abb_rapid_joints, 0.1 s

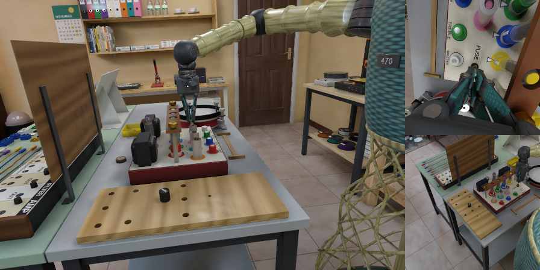R joints 103 71 65 116 -91 -78 139, 627 -408 114, -1 0 -100, 100 -10 -1, 5. Torso joints 677. Base. Camera 658 527 361, -7 -94 -33, -99 10 -6
MoveAbsJ [102.8,71.3,65.5,115.7,-91.4,-77.8,139.4], vmax, fine, tool0;
g_MoveTo 4.6;
Set_torso [677.4];
Set_base [0.0,0.0,0.0];

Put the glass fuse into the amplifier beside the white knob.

MoveAbsJ [102.6,71.1,65.3,115.5,-91.5,-77.5,139.4], vmax, fine, tool0;
g_MoveTo 0.0;
